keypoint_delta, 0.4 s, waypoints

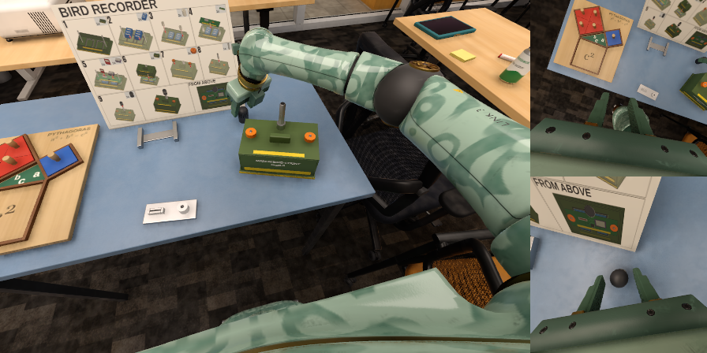R -66 421 514, -26 92 29, 75 0 67, 50. L -384 113 107, -13 94 31, 94 2 35, 34. Base. Camera 470, 0 84 54, 100 0 0

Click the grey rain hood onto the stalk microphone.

R500524500499500501499499500 L500500500 B500500500
